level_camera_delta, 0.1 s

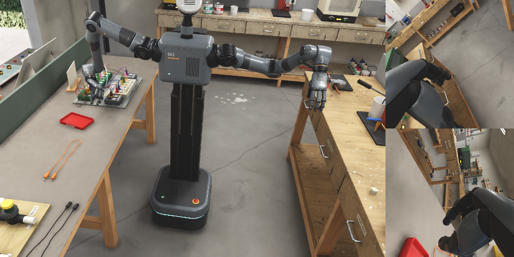R -538 946 1625, -17 71 -68, 87 -21 -44, 10, tips 17 28 124, 25 65 125, 6 44 75, -13 40 66. L 584 698 1283, 0 100 0, 13 0 99, 96, tips 17 13 122, 29 -106 123, 6 -107 125, -18 -107 121. Base. Camera 1057, 3 56 83, 100 -5 0

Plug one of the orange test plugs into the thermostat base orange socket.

R500500499500500500499t500500500i500500500m500500500r500500500 L500500499500500500500 B549500500
